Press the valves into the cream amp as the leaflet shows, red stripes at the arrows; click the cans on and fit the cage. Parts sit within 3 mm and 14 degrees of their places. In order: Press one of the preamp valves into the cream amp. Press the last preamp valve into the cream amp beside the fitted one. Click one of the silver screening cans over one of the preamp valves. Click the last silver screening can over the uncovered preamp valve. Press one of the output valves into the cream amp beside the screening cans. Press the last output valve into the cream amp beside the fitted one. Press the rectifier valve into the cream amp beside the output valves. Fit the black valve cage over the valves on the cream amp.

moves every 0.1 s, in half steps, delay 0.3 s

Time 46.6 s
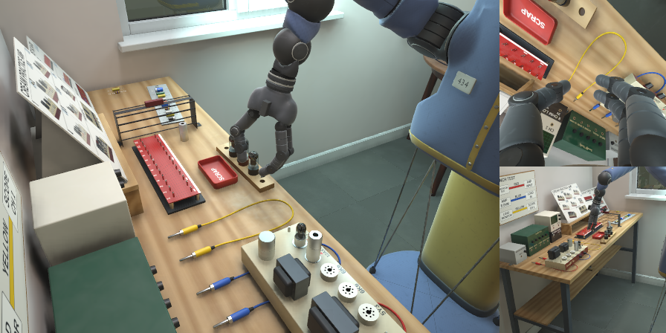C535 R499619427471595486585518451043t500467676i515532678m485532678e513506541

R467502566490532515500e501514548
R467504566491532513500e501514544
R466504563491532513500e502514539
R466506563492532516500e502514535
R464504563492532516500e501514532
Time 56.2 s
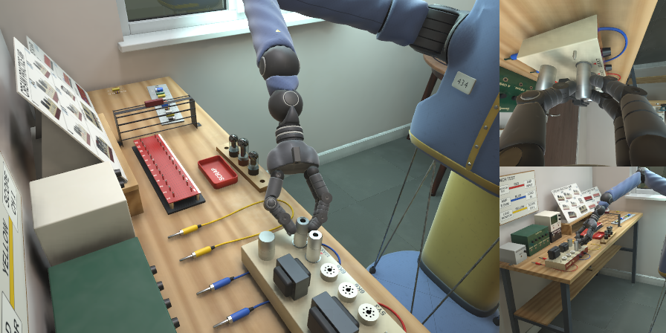C535 R522634389509567427599500513019t500479675i515521677m485520677e501543555

hold
hold
hold
R504508500e500502500
R504502502
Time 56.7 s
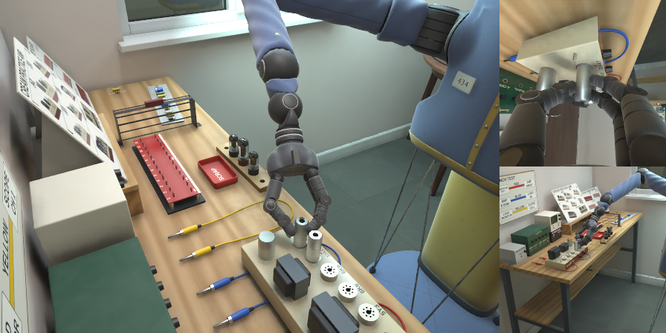C535 R522635388509567427599500512018t500479675i515520676m485518677e501544554

R505496503
R505494503
R505494503
hold
hold
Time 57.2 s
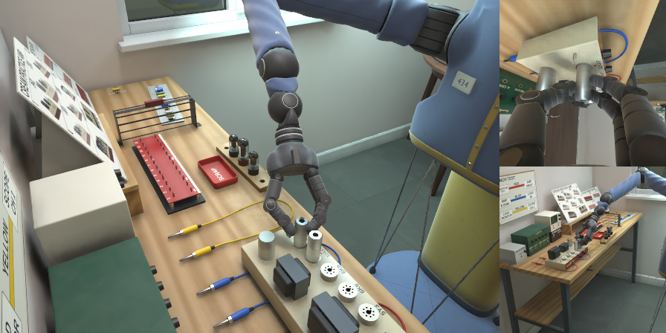C535 R522634388509568427599500513018t500479675i515520676m485518677e501543554

Rt500515494i500488496m500489496
R504496500t500501500i500499500m500500501
Rt500499500i500501500m500502500
R504498502t500498500i500503500m500503500
Rt500497499i500504500m500504499
R503498499t500494499i500508500m500509499
Rt500492500i500506501m500509500
Rt500495501i500505501
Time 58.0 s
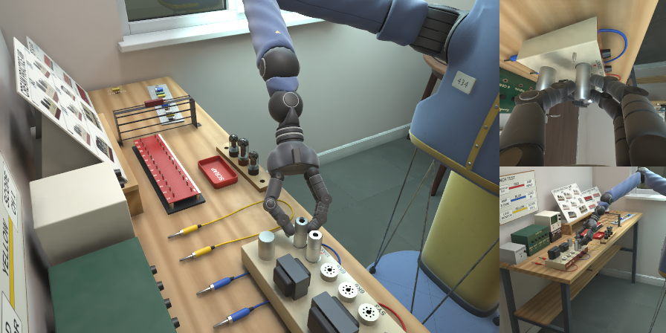C535 R522634389509568427599500512024t500475676i515522677m485521678e501543555

R503496499
R503480499
R502460501i500502500
R500452504502500501500e510472512
R497452514504498502500e513466518
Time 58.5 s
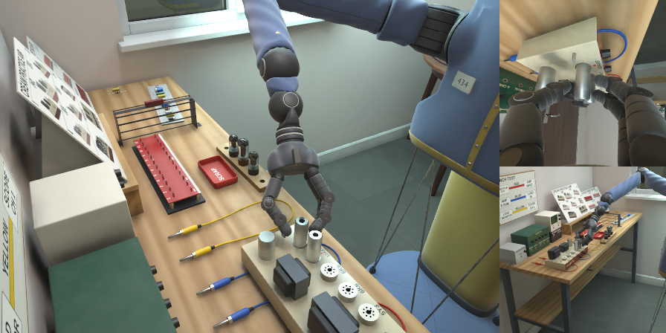C535 R522634389509567427599500513039t500468676i515529678m485530678e501543555

R487466545512492504500e517466536
R475484580519488508500e523462551
R469494597527486510500e525454550
R470496599530484512500e528448533
R469496592534482513500e526444516
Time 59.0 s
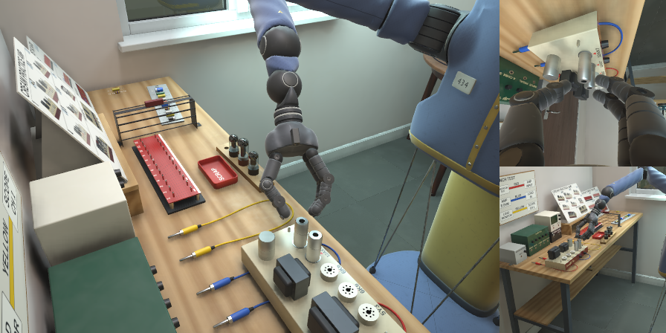C535 R520624394510570430599501515040t500468676i515531678m485530678e504535560

R472498587535482512500e523442499
R472500582535484512500e523442492
R473500585535482514500e522442484
R474500586535482514500e520444479
R473500588535482514500e520446475
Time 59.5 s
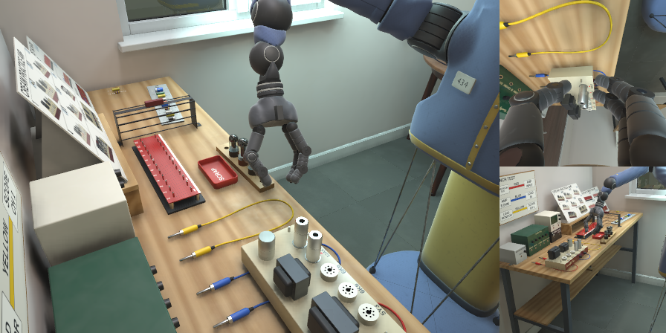C535 R512624420511587451595505530040t500468676i515531678m485530678e511521568

R471502589535482512500
R469504592535484512500e506484489
R473508588530486512500e499500497
R476514578524488511500e503496499
R483518557517492507500e502494496
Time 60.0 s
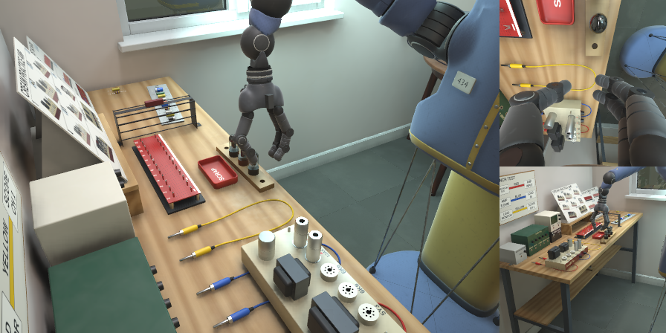C535 R504624445505598480588505547040t500468676i515531678m485530678e517507565

R493520535512496504500
R499512515
hold
hold
hold
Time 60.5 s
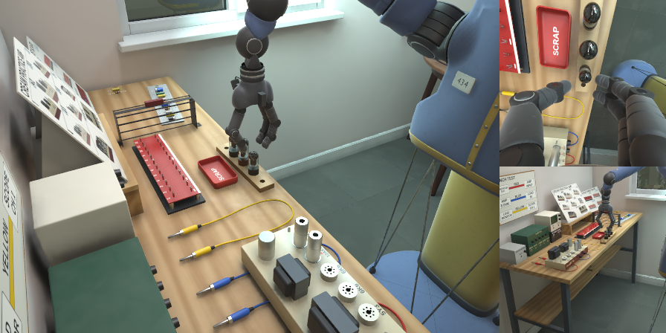C535 R498629464500600498583501555040t500468676i515531678m485530678e518506566

R503512499500498500500
R503528499
R502536501
R502536501t500504500i500497500m500497500e481536501
R503532499t500511500i500489500m500489500e481536501
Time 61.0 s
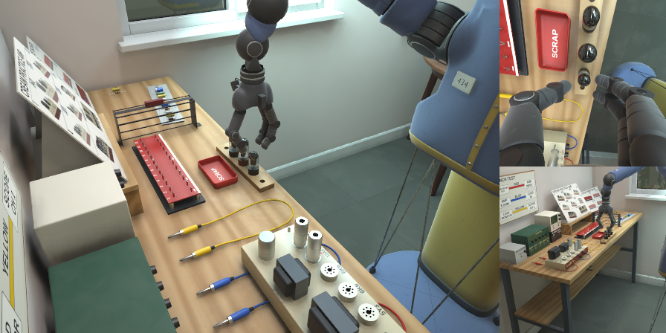C535 R497630464499600499583501556040t500468676i515531678m485530678e518507565

R503526499t500511500
R503512499t500503500i500498500m500498500
R503500499t500513495i500490497m500490497
Rt500522490i500483494m500483494
hold
